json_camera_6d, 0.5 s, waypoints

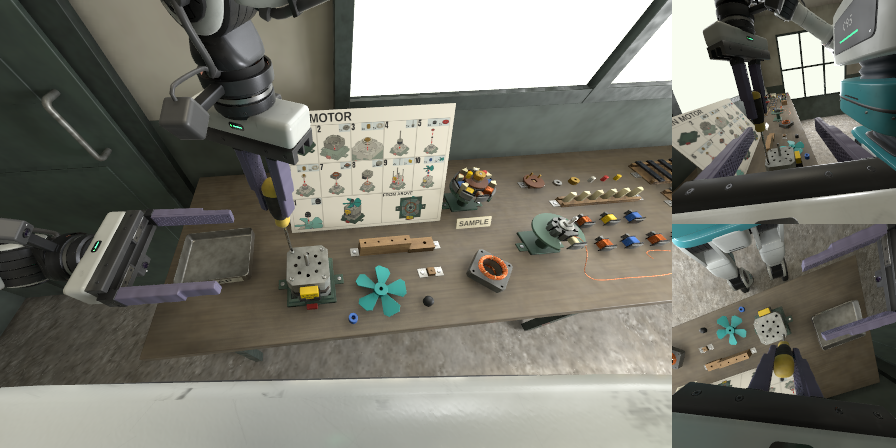R -96 -32 390, 0 59 81, -92 -31 23, 28. L -179 38 364, 99 -5 10, 10 81 -58, 112. Base. Head -1 54. Camera 1354, 0 -59 -81
{"right": {"position": [-0.096, -0.032, 0.390], "rotation": [-0.387, 0.747, -0.541, -0.922, -0.313, 0.228], "gripper": 0.028}, "left": {"position": [-0.179, 0.038, 0.364], "rotation": [0.053, -0.590, -0.806, 0.099, 0.806, -0.583], "gripper": 0.112}, "base": [0.000, 0.000, 0.000], "head": [-0.017, 0.942]}

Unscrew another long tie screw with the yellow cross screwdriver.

{"right": {"position": [-0.095, -0.029, 0.393], "rotation": [0.119, 0.805, -0.581, -0.993, 0.095, -0.070], "gripper": 0.000}, "left": {"position": [-0.179, 0.038, 0.364], "rotation": [0.053, -0.589, -0.806, 0.097, 0.807, -0.583], "gripper": 0.112}, "base": [0.000, 0.000, 0.000], "head": [-0.017, 0.941]}
